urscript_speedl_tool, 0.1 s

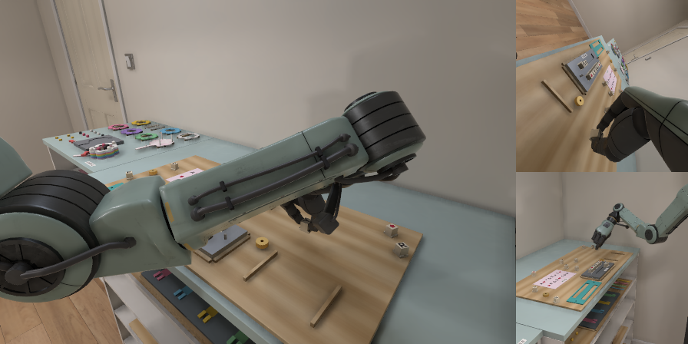R 86 287 434, 25 91 34, -71 -6 70, 4, tips 19 38 148, 21 69 151, 8 53 85, -13 49 75. Base. Camera 1220, 0 40 92, 100 1 0

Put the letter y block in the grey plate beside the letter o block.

speedl(in_tool([0.060, 0.082, -0.030, 0.36, -0.04, 0.63]), a=5)
rq_move(255)
set_thumb([0.000, 0.000, 0.000])
set_index([0.000, 0.000, 0.000])
set_middle([0.000, 0.000, 0.000])
set_ring([0.000, 0.000, 0.000])
set_base([0.000, 0.000, 0.00])
